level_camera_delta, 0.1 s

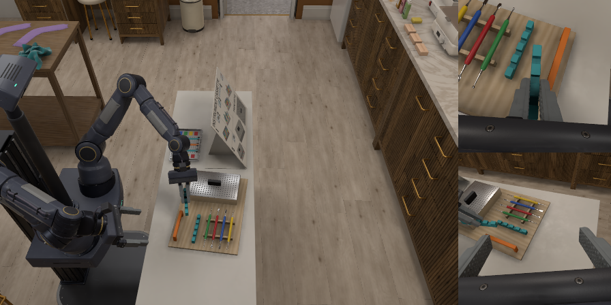R -294 1028 638, 77 57 28, 33 0 -94, 110. L -187 1217 879, 9 75 -65, -99 1 -13, 11. Base. Camera 1306, -1 73 68, 100 1 0

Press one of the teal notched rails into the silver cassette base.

R500500500500500500500 L496495563501476501489 B500500500
